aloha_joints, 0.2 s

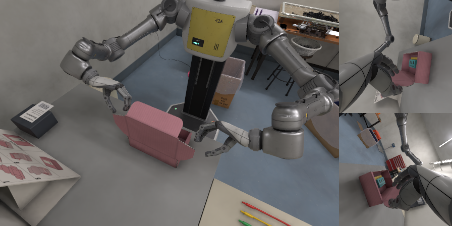R joints 46 43 -15 90 108 -84 -84, 679 -179 967, 32 48 -82, -45 84 31, 38, tips 14 23 134, 25 78 135, 6 78 135, -11 79 131. L joints 58 57 -41 85 131 -67 -109, 702 186 983, 45 -53 -71, 57 79 -23, 38, tips 14 -23 134, 25 -78 136, 6 -78 135, -12 -79 131. Torso joints 674. Base. Camera 1051 182 1484, -63 -24 -74, -42 90 6
[1.005, 1.002, -0.716, 1.479, 2.291, -1.164, -1.901, 0.37, 0.014, -0.023, 0.134, 0.025, -0.078, 0.136, 0.006, -0.078, 0.135, -0.012, -0.079, 0.131, 0.795, 0.742, -0.260, 1.563, 1.890, -1.462, -1.461, 0.37, 0.014, 0.023, 0.134, 0.025, 0.078, 0.135, 0.006, 0.078, 0.135, -0.011, 0.079, 0.131, 0.674, 0.000, 0.000, 0.000]

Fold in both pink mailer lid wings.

[1.017, 0.943, -0.686, 1.375, 2.282, -1.289, -2.078, 0.37, 0.014, -0.024, 0.134, 0.025, -0.078, 0.136, 0.006, -0.078, 0.135, -0.012, -0.079, 0.131, 0.814, 0.724, -0.242, 1.500, 1.897, -1.516, -1.665, 0.38, 0.014, 0.024, 0.134, 0.025, 0.078, 0.135, 0.006, 0.078, 0.136, -0.011, 0.079, 0.131, 0.674, 0.000, 0.000, 0.000]
